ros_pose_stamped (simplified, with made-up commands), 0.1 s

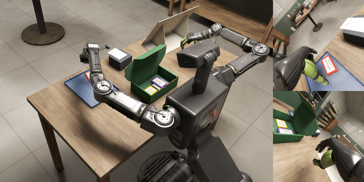R 379 -422 958, 26 20 -94, 72 61 33, 30, tips 15 24 125, 24 69 125, 6 70 125, -10 40 67, -21 39 60. L 697 117 909, -1 -1 -100, -96 26 1, 72, tips 15 13 123, 15 -106 123, 6 -43 74, -10 -40 66, -21 -39 59. Base. Camera -378 849 1921, 49 -53 -69, -70 -71 5
right_pose: {position: {x: 0.3792, y: -0.4224, z: 0.9582}, orientation: {x: 0.415, y: 0.894, z: 0.150, w: 0.077}}
right_gripper: {position: 0.0300}
right_thumb: {thumb_x: 0.0153, thumb_y: 0.0245, thumb_z: 0.1246}
right_index: {index_x: 0.0235, index_y: 0.0692, index_z: 0.1254}
right_middle: {middle_x: 0.0062, middle_y: 0.0696, middle_z: 0.1255}
right_ring: {ring_x: -0.0099, ring_y: 0.0402, ring_z: 0.0667}
right_little: {little_x: -0.0213, little_y: 0.0387, little_z: 0.0599}
left_pose: {position: {x: 0.6967, y: 0.1175, z: 0.9092}, orientation: {x: 0.607, y: -0.795, z: 0.000, w: 0.007}}
left_gripper: {position: 0.0723}
left_thumb: {thumb_x: 0.0151, thumb_y: 0.0126, thumb_z: 0.1229}
left_index: {index_x: 0.0149, index_y: -0.1061, index_z: 0.1232}
left_middle: {middle_x: 0.0060, middle_y: -0.0434, middle_z: 0.0738}
left_ring: {ring_x: -0.0096, ring_y: -0.0401, ring_z: 0.0661}
left_little: {little_x: -0.0211, little_y: -0.0391, little_z: 0.0595}
base: {forward: 0.0000, left: 0.0000, turn_left: 0.000}

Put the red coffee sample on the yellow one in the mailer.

right_pose: {position: {x: 0.3791, y: -0.4223, z: 0.9584}, orientation: {x: 0.415, y: 0.894, z: 0.150, w: 0.077}}
right_gripper: {position: 0.0301}
right_thumb: {thumb_x: 0.0154, thumb_y: 0.0245, thumb_z: 0.1247}
right_index: {index_x: 0.0238, index_y: 0.0692, index_z: 0.1253}
right_middle: {middle_x: 0.0063, middle_y: 0.0695, middle_z: 0.1254}
right_ring: {ring_x: -0.0100, ring_y: 0.0400, ring_z: 0.0669}
right_little: {little_x: -0.0206, little_y: 0.0387, little_z: 0.0595}
left_pose: {position: {x: 0.7073, y: 0.1105, z: 0.8720}, orientation: {x: 0.607, y: -0.795, z: 0.004, w: 0.003}}
left_gripper: {position: 0.0727}
left_thumb: {thumb_x: 0.0149, thumb_y: 0.0126, thumb_z: 0.1229}
left_middle: {middle_x: 0.0060, middle_y: -0.0434, middle_z: 0.0739}
left_ring: {ring_x: -0.0097, ring_y: -0.0400, ring_z: 0.0657}
left_little: {little_x: -0.0208, little_y: -0.0392, little_z: 0.0588}
base: {forward: 0.0001, left: 0.0000, turn_left: 0.000}
